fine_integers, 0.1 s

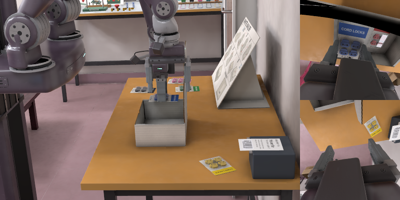R 455 -217 228, 0 1 -100, 100 -1 0, 93. L 411 70 108, 0 1 -100, 0 -100 -1, 57. Base. Camera 550 -1542 652, -11 94 -33, 99 9 -5
45514,-21672,22813,-22282,-22114,-117,9311,41073,7024,10772,-31300,-21,38,5683,0,0,0

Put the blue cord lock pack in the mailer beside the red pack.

45546,-21635,22803,-22283,-22116,-104,9311,41048,4115,6394,-31451,-7,45,5394,-3,-1,-4
